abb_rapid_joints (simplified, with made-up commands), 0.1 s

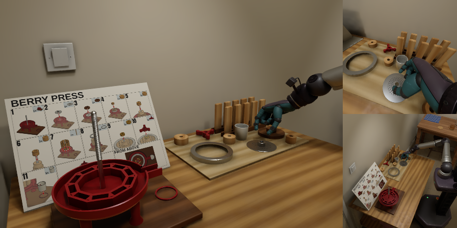R joints 92 77 62 88 -31 26 -15, 502 -330 75, 17 47 -87, 94 -33 0, 27, tips 15 18 124, 15 76 125, 6 44 75, -10 40 66, -22 39 60. Torso joints 695. Base. Camera 187 526 402, 64 -71 -29, -75 -66 -3
MoveAbsJ [91.9,77.4,61.7,87.9,-30.7,26.0,-15.0], v10, fine, tool0;
g_MoveTo 27.2;
Set_thumb [15.1,17.7,124.0];
Set_index [15.3,76.1,125.0];
Set_middle [6.2,43.6,74.7];
Set_ring [-10.1,40.3,66.2];
Set_little [-21.6,39.0,59.9];
Set_torso [694.7];
Set_base [0.0,0.0,0.0];

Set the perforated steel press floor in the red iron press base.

MoveAbsJ [91.7,77.7,61.4,87.6,-30.9,25.6,-14.8], v40, fine, tool0;
g_MoveTo 27.6;
Set_thumb [15.2,17.3,124.0];
Set_index [15.4,76.4,124.9];
Set_middle [6.2,43.6,74.8];
Set_ring [-10.1,40.3,66.3];
Set_little [-21.3,39.1,60.0];
Set_base [-0.1,-0.1,0.0];
